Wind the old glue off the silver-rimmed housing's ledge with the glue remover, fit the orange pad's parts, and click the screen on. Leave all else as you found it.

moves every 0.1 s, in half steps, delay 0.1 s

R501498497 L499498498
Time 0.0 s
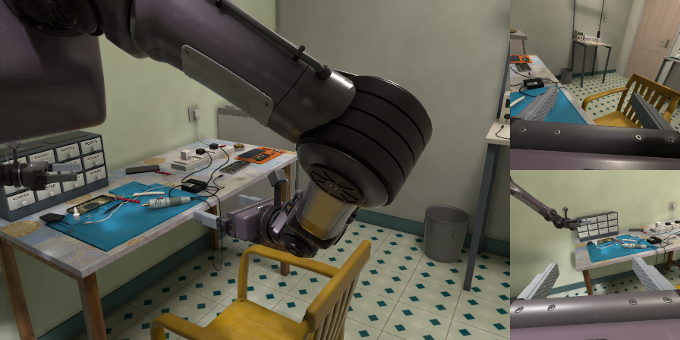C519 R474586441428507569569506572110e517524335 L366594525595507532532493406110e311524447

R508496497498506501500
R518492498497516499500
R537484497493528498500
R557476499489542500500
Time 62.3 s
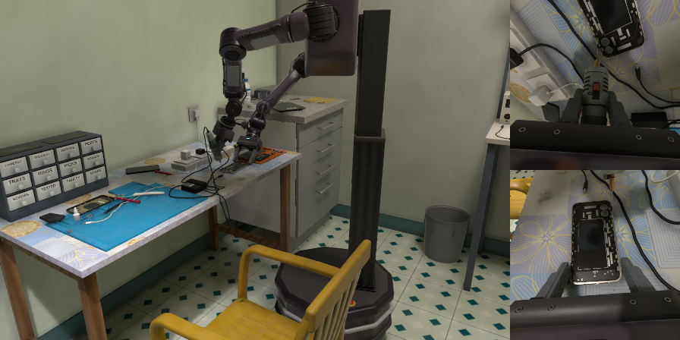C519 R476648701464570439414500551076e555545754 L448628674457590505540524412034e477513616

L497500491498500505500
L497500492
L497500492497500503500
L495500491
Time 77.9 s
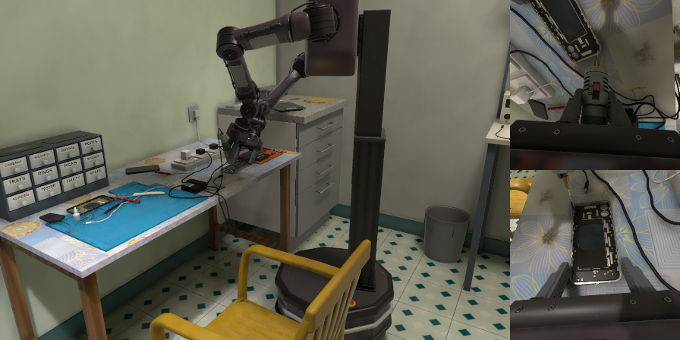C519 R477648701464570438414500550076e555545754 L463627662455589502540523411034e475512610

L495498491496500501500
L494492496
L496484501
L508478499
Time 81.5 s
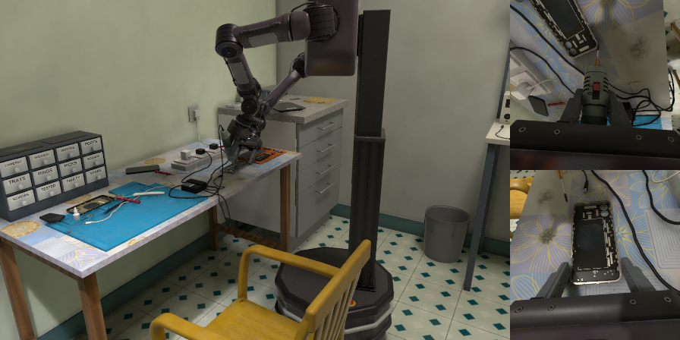C519 R476648701464570439414500551076e555545754 L464624660454589500540521411034e474510610

hold
hold
hold
hold
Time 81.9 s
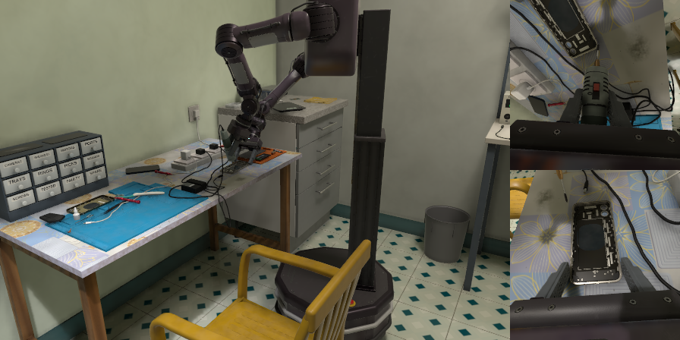C519 R476648701464570439414500551076e555545754 L464624660454589500540521411034e474510610

hold
hold
hold
hold
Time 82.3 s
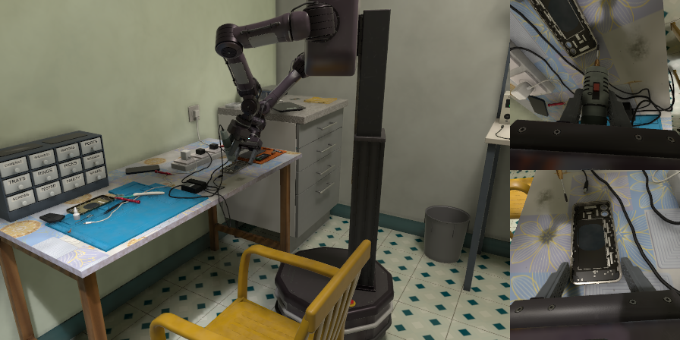C519 R476648701464570439414500551076e555545754 L464624660454589500540521411034e474510610

hold
hold
hold
hold
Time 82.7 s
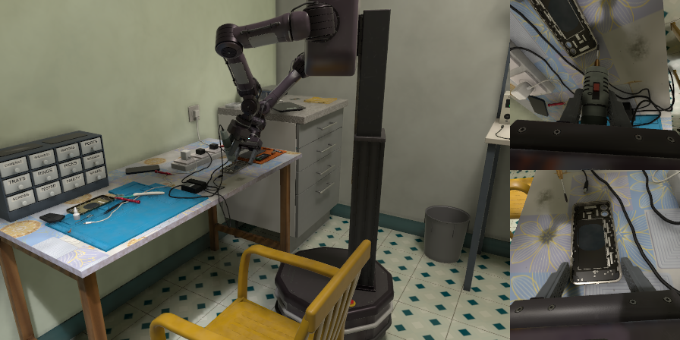C519 R476648701464570439414500551076e555545754 L464624660454589500540521411034e474510610

hold
hold
hold
hold
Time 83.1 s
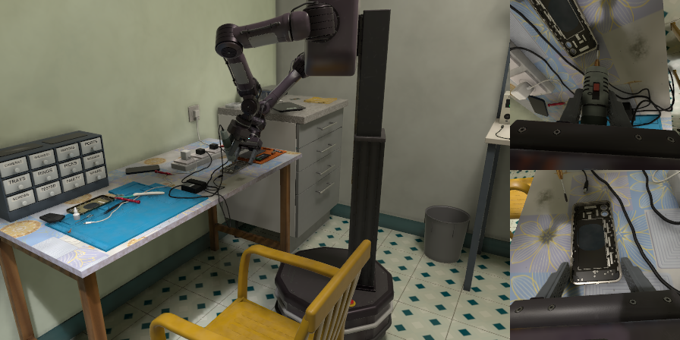C519 R476648701464570439414500551076e555545754 L464624660454589500540521411034e474510610

hold
hold
hold
hold
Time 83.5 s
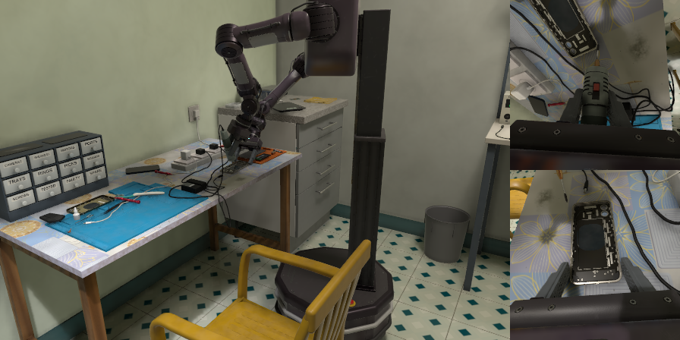C519 R476648701464570439414500551076e555545754 L464624660454589500540521411034e474510610

hold
hold
hold
hold
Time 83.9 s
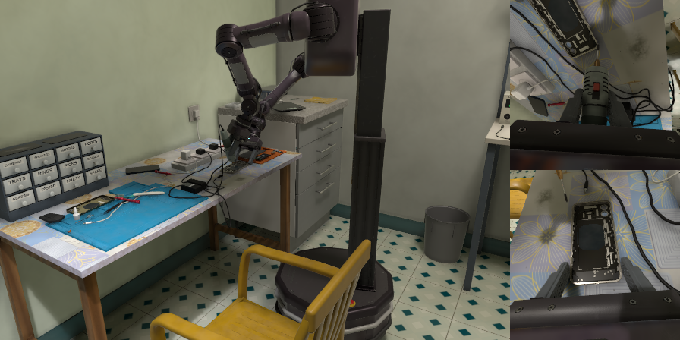C519 R476648701464570439414500551076e555545754 L464624660454589500540521411034e474510610

hold
hold
hold
hold
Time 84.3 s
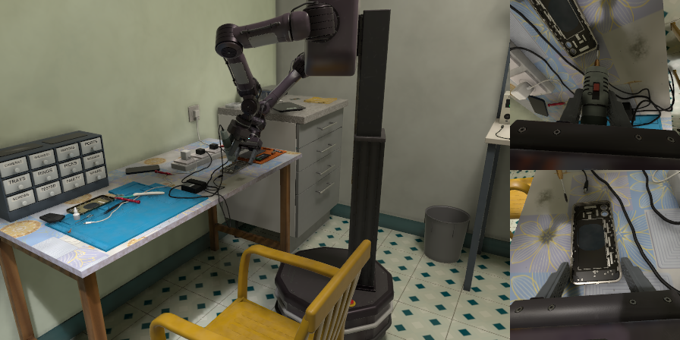C519 R476648701464570439414500551076e555545754 L464624660454589500540521411034e474510610

hold
hold
hold
hold
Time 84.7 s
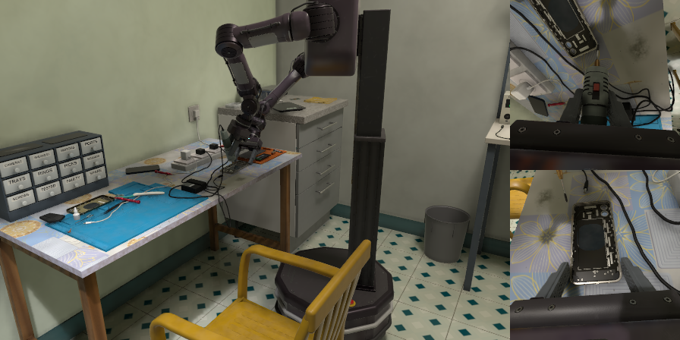C519 R476648701464570439414500551076e555545754 L464624660454589500540521411034e474510610

hold
hold
hold
hold
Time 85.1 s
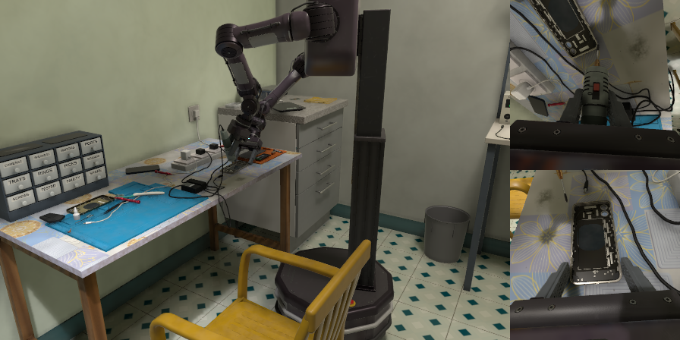C519 R476648701464570439414500551076e555545754 L464624660454589500540521411034e474510610

hold
hold
hold
hold
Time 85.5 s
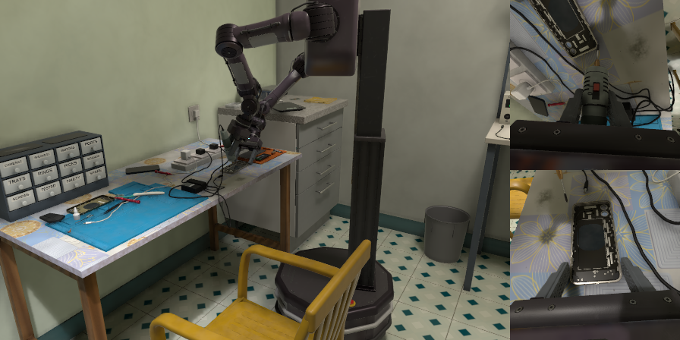C519 R476648701464570439414500551076e555545754 L464624660454589500540521411034e474510610

hold
hold
hold
hold
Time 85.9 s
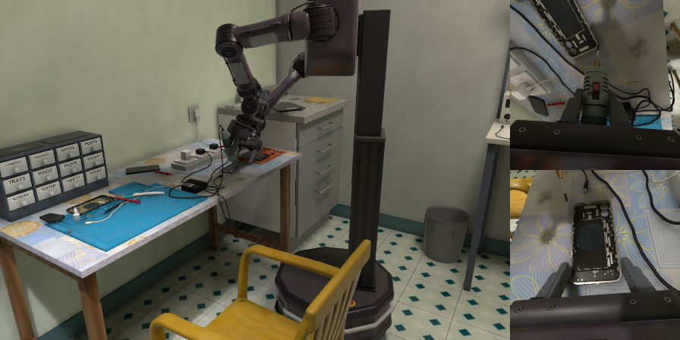C519 R476648701464570439414500551076e555545754 L464624660454589500540521411034e474510610

hold
hold
hold
hold
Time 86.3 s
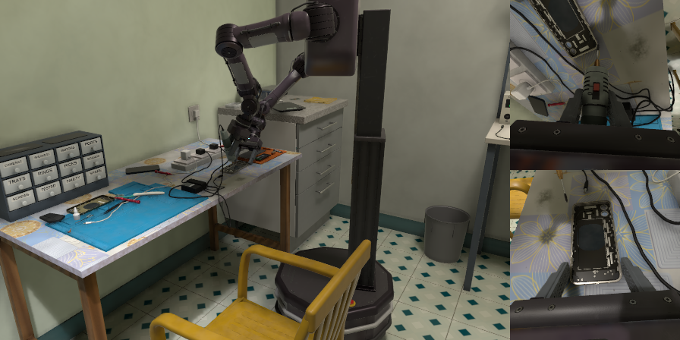C519 R476648701464570439414500551076e555545754 L464624660454589500540521411034e474510610

hold
hold
hold
L499500520506500498500
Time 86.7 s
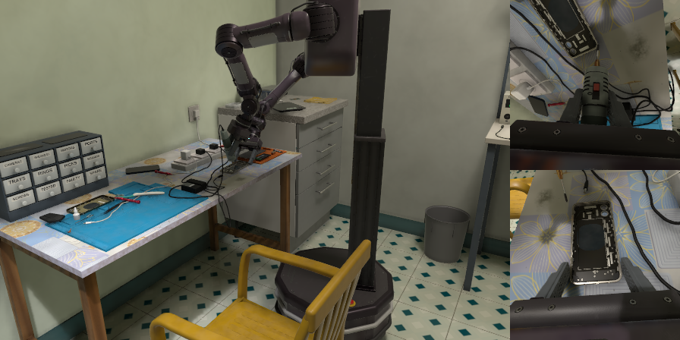C519 R476648701464570439414500551076e555545754 L464624660454589500540521411034e474510610

L493504541511502494500
L493506551512502493500
L491506552512500493500
L493504551512500493500
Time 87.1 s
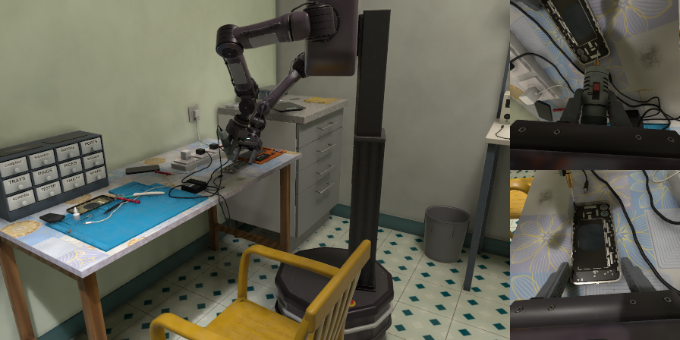C519 R476648701464570439414500551076e555545754 L462625668457590506540525412034e475511611

L492504550512500493500
L492506550511500494500
L492506550511500494500
L493506551512500493500
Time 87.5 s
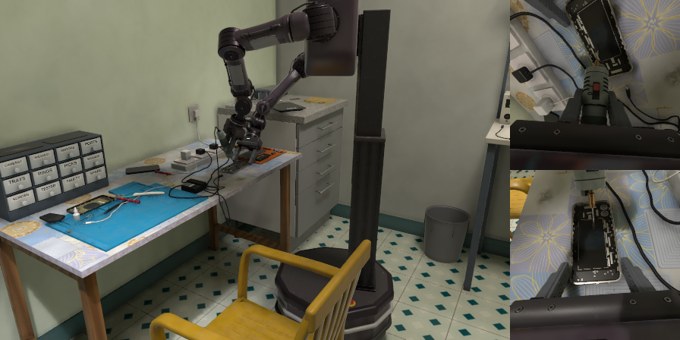C519 R476648701464570439414500551076e555545754 L460627680462592513542530414034e476513614

L494506549511500494500
L496508529508500497500
L497508510
L499508498
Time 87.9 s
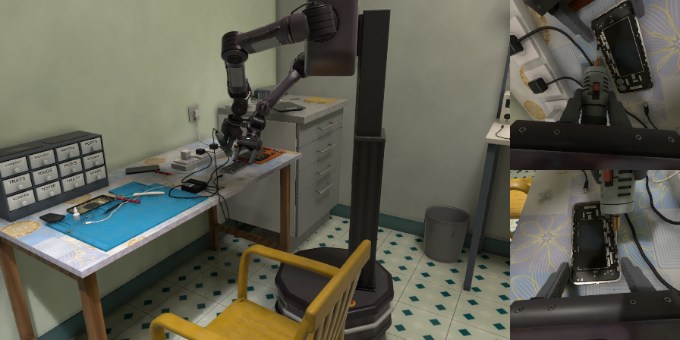C519 R476648701464570439414500551076e555545754 L458629690466592520543534417034e479516618

L499504496
L497500497498500501500
L495498498
L497498497
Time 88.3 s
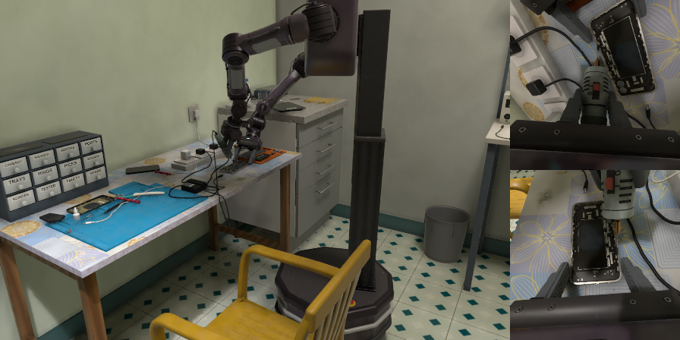C519 R476648701464570439414500551076e555545754 L458631690466592520543534416034e479517618

L498496494
L497496492
L498496494499500503500
L499496496
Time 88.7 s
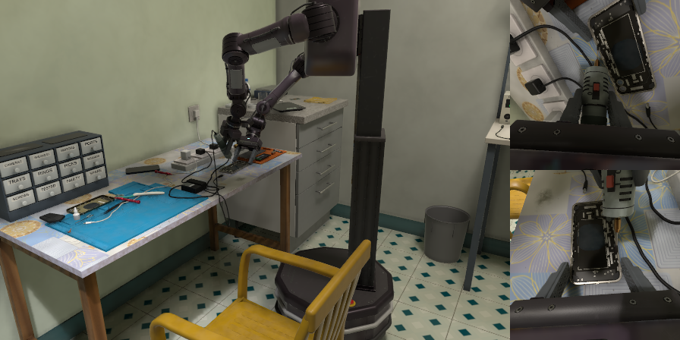C519 R476648701464570439414500551076e555545754 L457631689466592519543533416034e479517618

L498496494
L496496495499498504500
L495498493
L495498493
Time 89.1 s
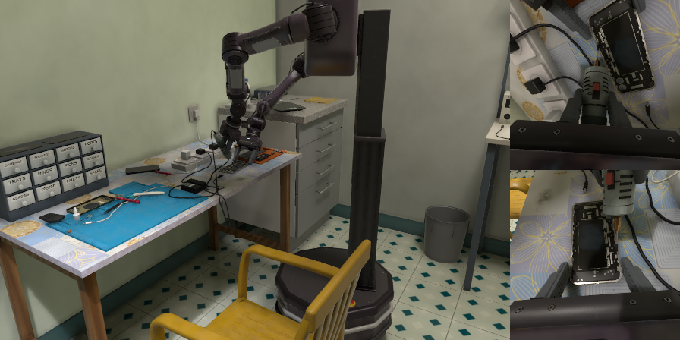C519 R476648701464570439414500551076e555545754 L457630689466592519543533416034e479516618

L497498492
L498498494
L498500494499500503500
hold
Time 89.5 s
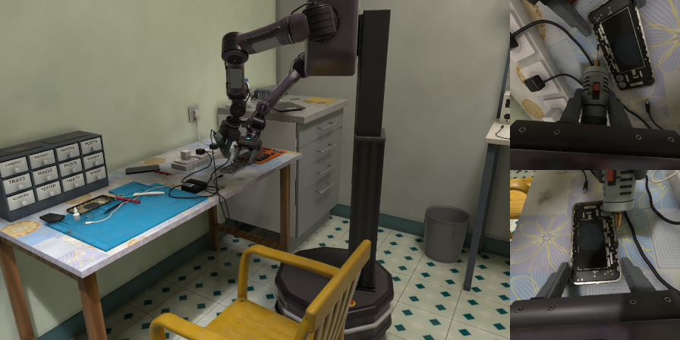C519 R476648701464570439414500551076e555545754 L456630688465592518543533416034e479516618

hold
hold
hold
L505490496
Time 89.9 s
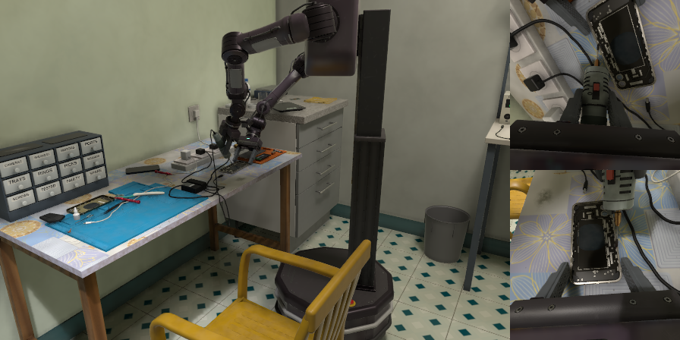C519 R476648701464570439414500551076e555545754 L456630687465592518542533416034e479516618

L505482492499498503500
L499484479495500504500
L487488464489500506500
L479490459488500507500
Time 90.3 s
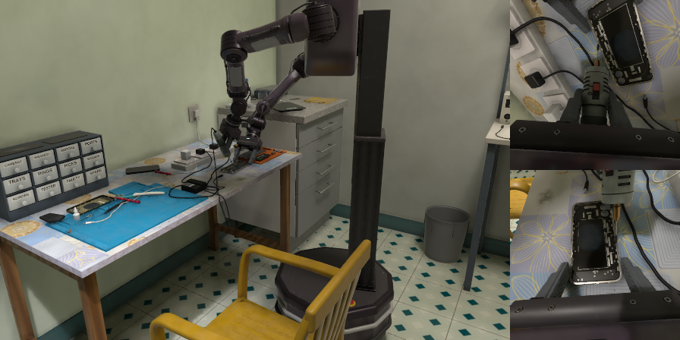C519 R477648701464570439414500551076e555545754 L456628685463591516542532415034e478514617

L479492461488500507500
L487500477
L495506493
L497506499
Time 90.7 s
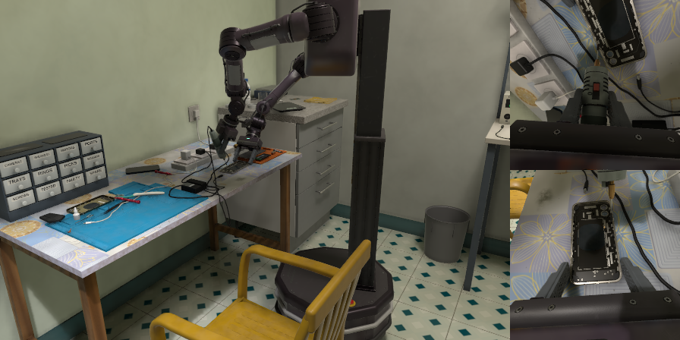C519 R476648701464570439414500551076e555545754 L452627678459591509541527413034e477513616

L500504500
L499502498
L497500497498500501500
L496498495
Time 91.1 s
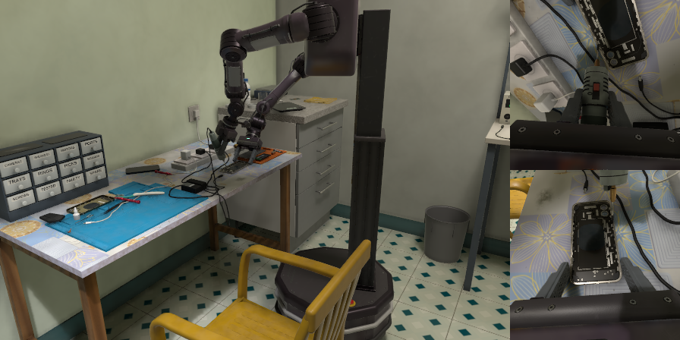C519 R476648701464570439414500551076e555545754 L451629679459591509541527413034e477514617

L499496496
L499496496
L498496494499500503500
hold
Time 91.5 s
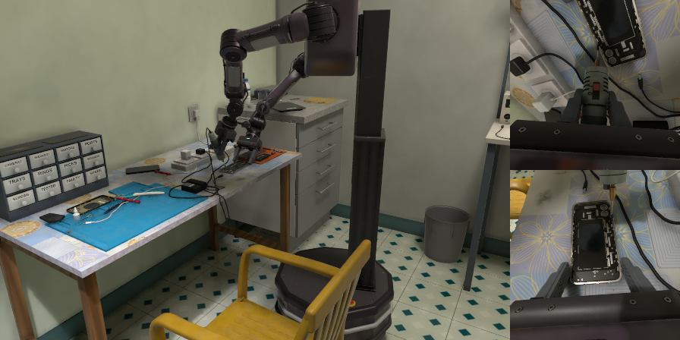C519 R476648701464570439414500551076e555545754 L451629678460591508541526413034e478514617

L497498492
L497498492
L497498491498498505500
L497498491
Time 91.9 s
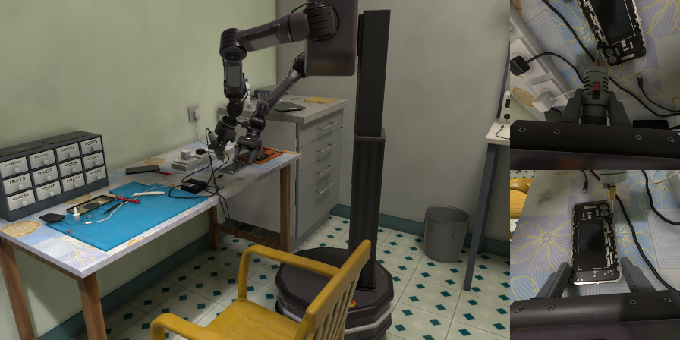C519 R476648701464570439414500551076e555545754 L450628678460591508541526412034e477513617

L498500494
L499500496
L498498494
L502492493499500503500
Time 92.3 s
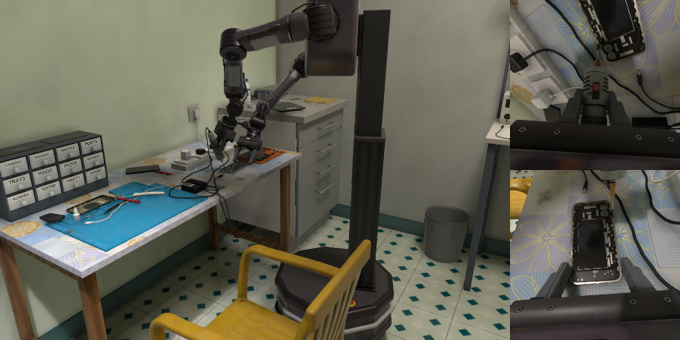C519 R476648701464570439414500551076e555545754 L450628677458591507541526412034e477513617

L508484493
L511478494
L510478492
L506486494
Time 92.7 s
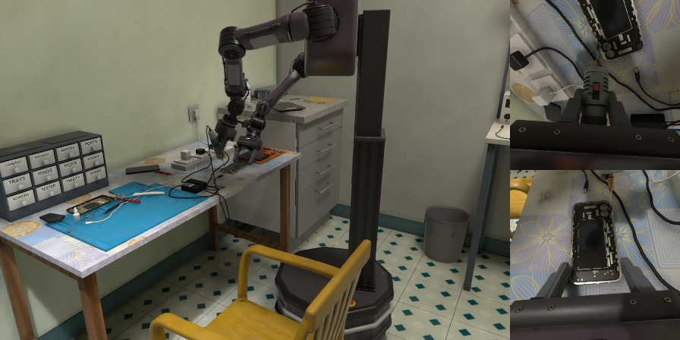C519 R477648701464570439414500551076e555545754 L450626676457590507541526412034e477511616

hold
hold
hold
hold
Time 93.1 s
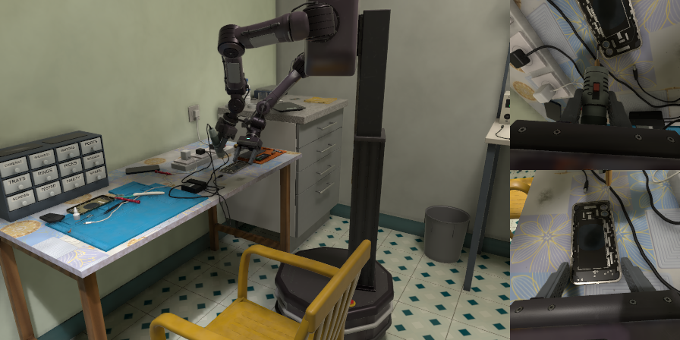C519 R476648701464570439414500551076e555545754 L451624675457590506541526412034e476510615

hold
hold
hold
hold
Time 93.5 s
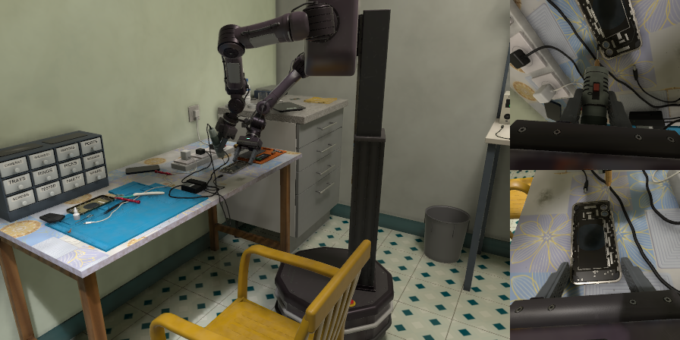C519 R476648701464570439414500551076e555545754 L451624675457590506541526412034e476510615

hold
hold
hold
hold
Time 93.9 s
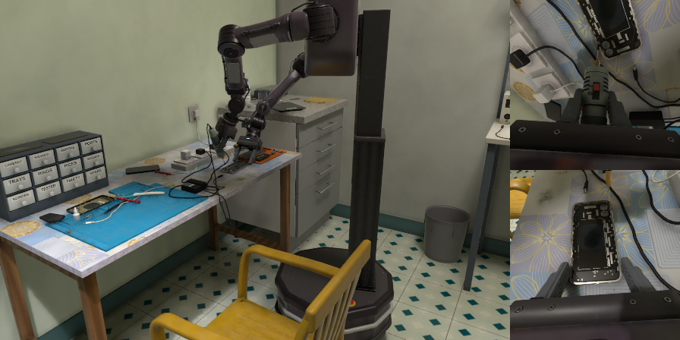C519 R476648701464570439414500551076e555545754 L451624675457590507541526412034e476510615

hold
hold
hold
hold
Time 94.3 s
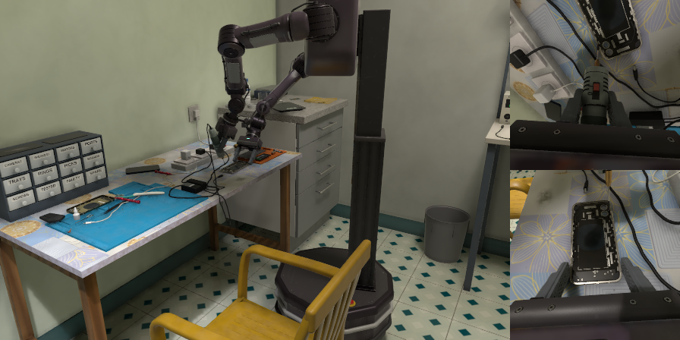C519 R476648701464570439414500551076e555545754 L451624675457590507541526412034e476510615

hold
hold
hold
hold
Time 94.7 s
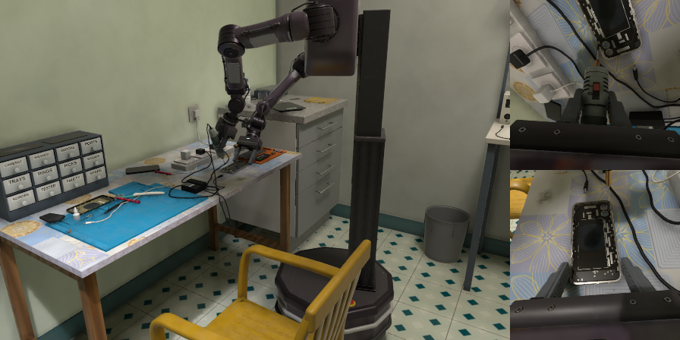C519 R476648701464570439414500551076e555545754 L451624675457590507541526412034e476510615

hold
hold
hold
hold
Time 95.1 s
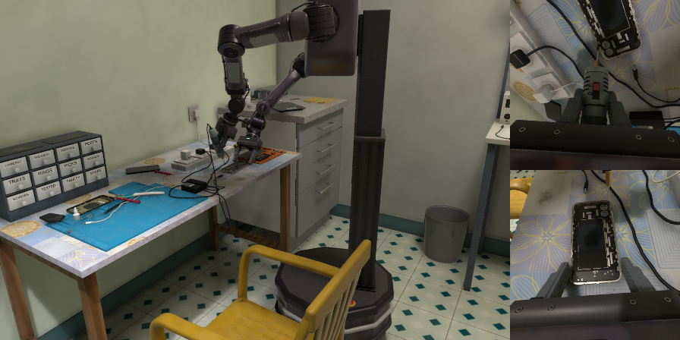C519 R476648701464570439414500551076e555545754 L451624675457590507541526412034e476510615

hold
hold
hold
hold
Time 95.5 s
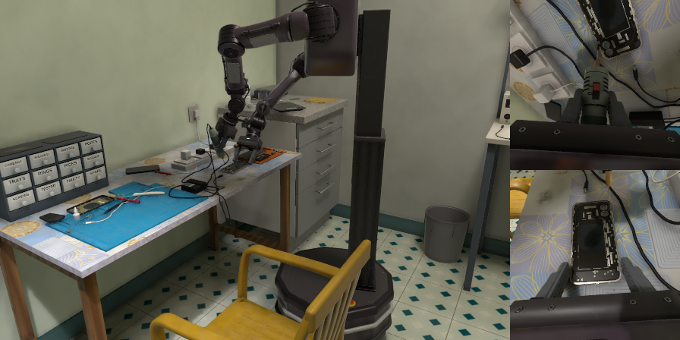C519 R476648701464570439414500551076e555545754 L451624675457590507541526412034e476510615

hold
hold
hold
hold
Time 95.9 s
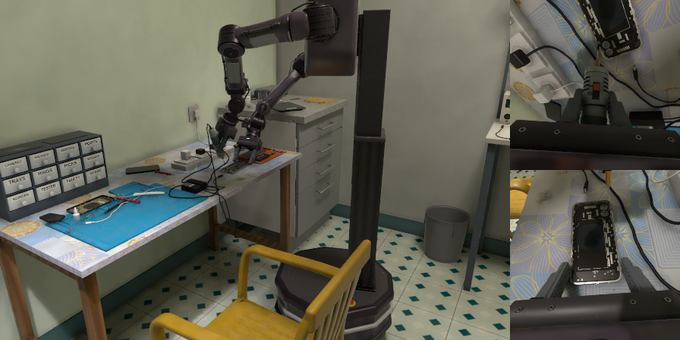C519 R476648701464570439414500551076e555545754 L451624675457590507541526412034e476510615

hold
hold
hold
hold
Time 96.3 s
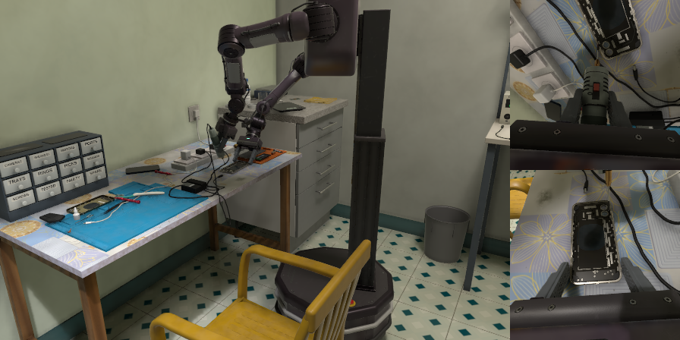C519 R476648701464570439414500551076e555545754 L451624675457590507541526412034e476510615

hold
hold
hold
hold
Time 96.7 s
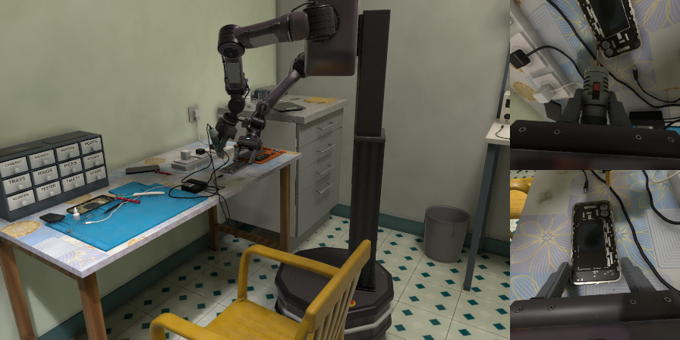C519 R476648701464570439414500551076e555545754 L451624675457590507541526412034e476510615

hold
hold
hold
hold
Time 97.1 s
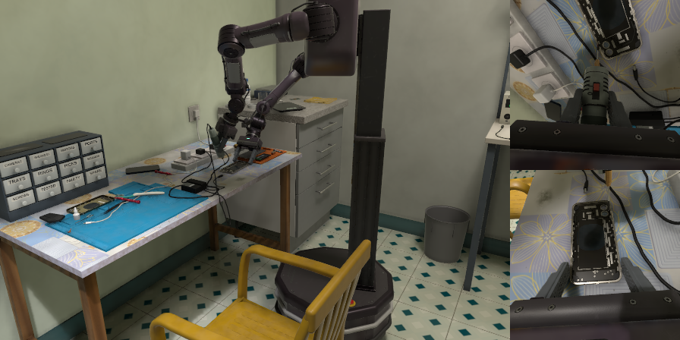C519 R476648701464570439414500551076e555545754 L451624675457590507541526412034e476510615

hold
hold
hold
hold
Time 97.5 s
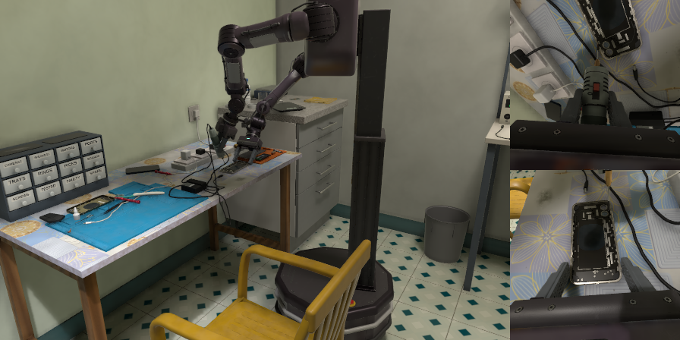C519 R476648701464570439414500551076e555545754 L451624675457590507541526412034e476510615

hold
hold
hold
hold
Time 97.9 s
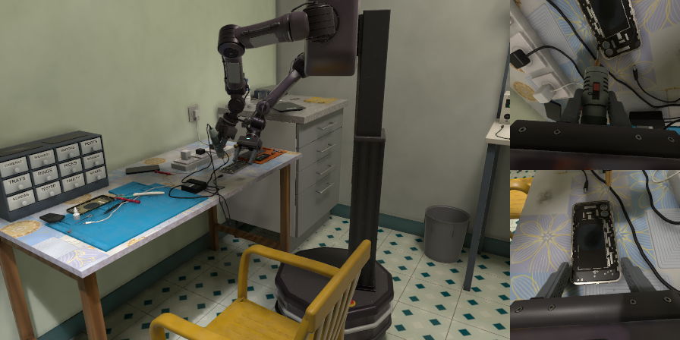C519 R476648701464570439414500551076e555545754 L451624675457590507541526412034e476510615

hold
hold
hold
hold
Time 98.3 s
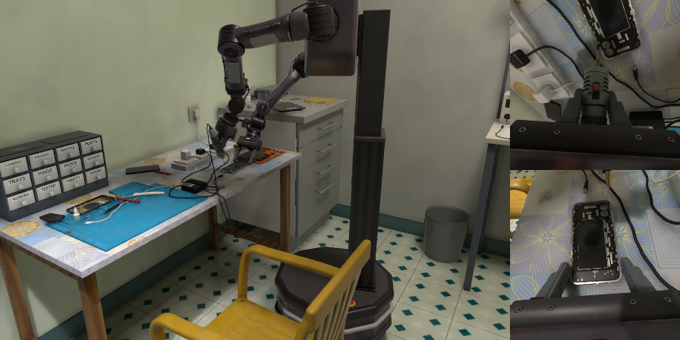C519 R476648701464570439414500551076e555545754 L451624675457590507541526412034e476510615

hold
hold
hold
hold
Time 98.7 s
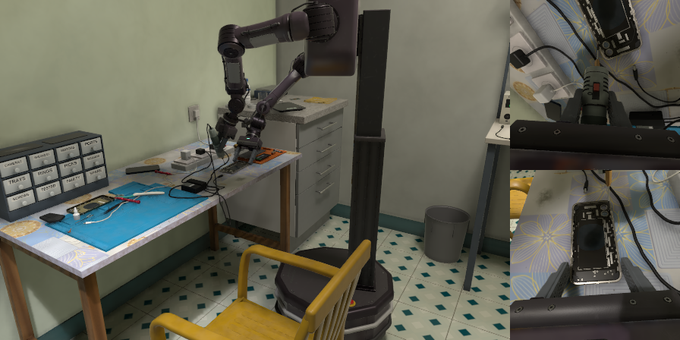C519 R476648701464570439414500551076e555545754 L451624675457590507541526412034e476510615

hold
hold
hold
hold
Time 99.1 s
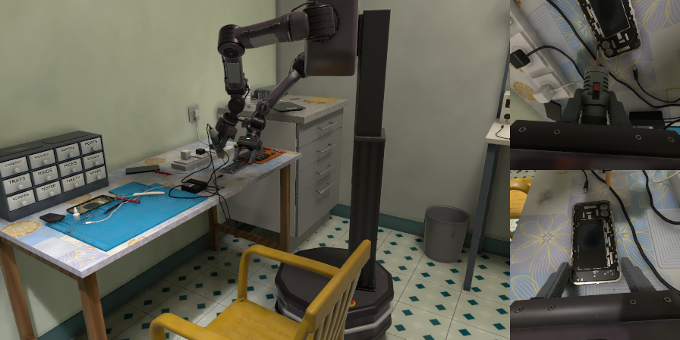C519 R476648701464570439414500551076e555545754 L451624675457590507541526412034e476510615

hold
hold
hold
hold
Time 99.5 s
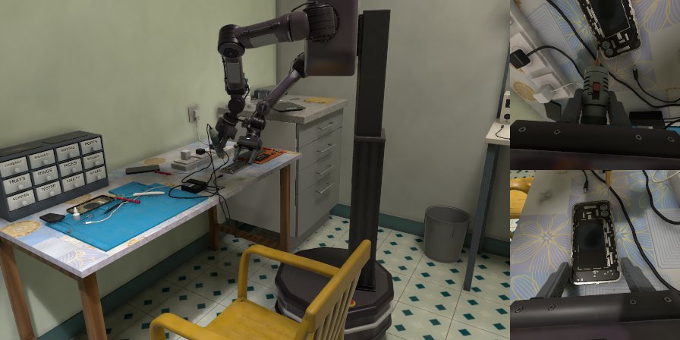C519 R476648701464570439414500551076e555545754 L451624675457590507541526412034e476510615

hold
hold
hold
hold
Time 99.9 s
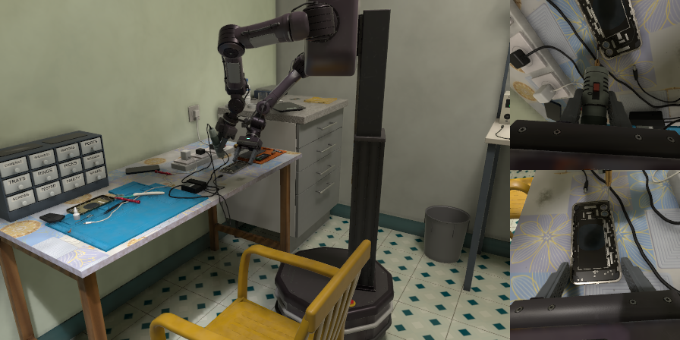C519 R476648701464570439414500551076e555545754 L451624675457590507541526412034e476510615

hold
hold
hold
hold
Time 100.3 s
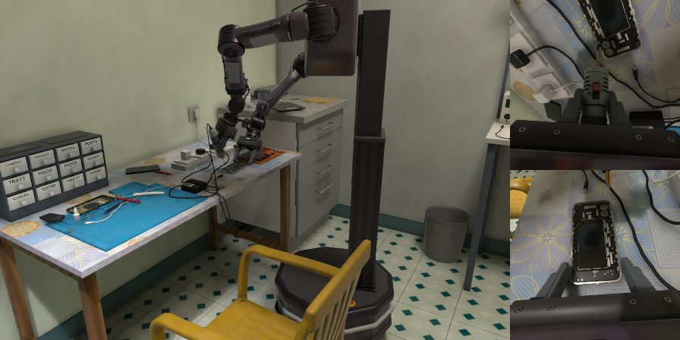C519 R476648701464570439414500551076e555545754 L451624675457590507541526412034e476510615

hold
hold
hold
hold
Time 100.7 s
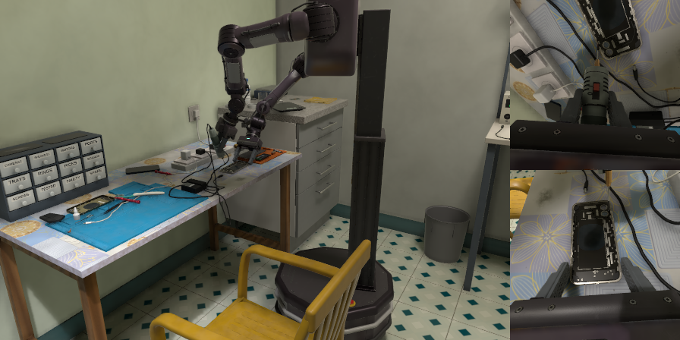C519 R476648701464570439414500551076e555545754 L451624675457590507541526412034e476510615

hold
hold
hold
hold
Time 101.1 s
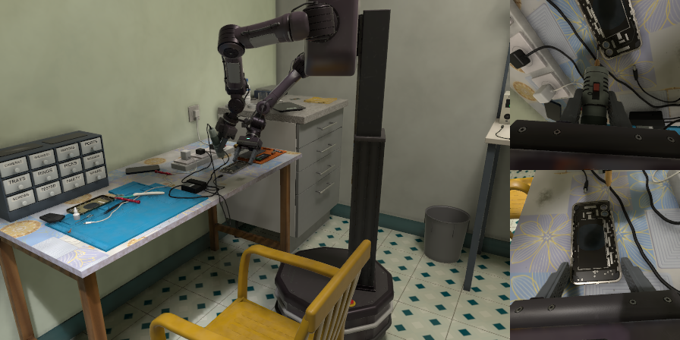C519 R476648701464570439414500551076e555545754 L451624675457590507541526412034e476510615

hold
hold
hold
hold
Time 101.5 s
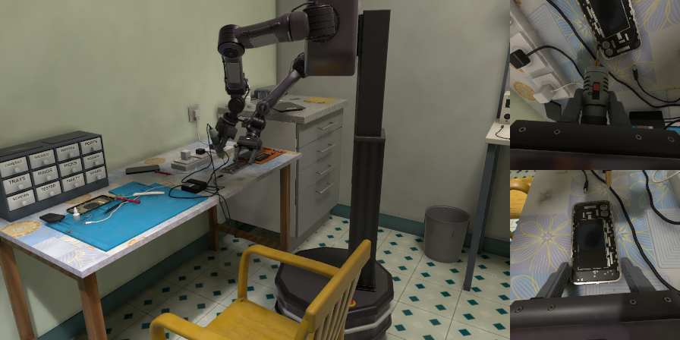C519 R476648701464570439414500551076e555545754 L451624675457590507541526412034e476510615

hold
hold
hold
hold
